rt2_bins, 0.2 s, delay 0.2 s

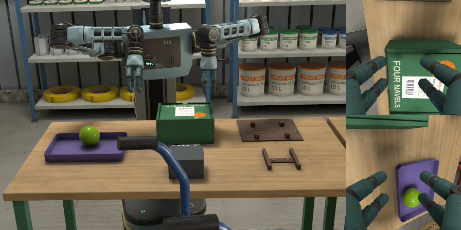R 408 -150 197, 44 -12 -89, 87 -20 45, 45, tips 19 -31 131, 19 31 132, -19 31 132, -19 -31 131. L 435 147 183, 3 -1 -100, 98 -20 3, 46, tips 19 31 131, 19 -31 131, -19 -31 131, -19 31 131. Base. Camera 2231 -319 792, -92 16 -36, 18 98 -3

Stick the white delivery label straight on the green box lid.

0 128 128 128 128 128 128 152 128 128 128 128 128 128 128 128 128 128 128 128 128 130 129 128 128 128 151 128 128 128 128 128 128 128 128 128 128 128 128 128 128 128
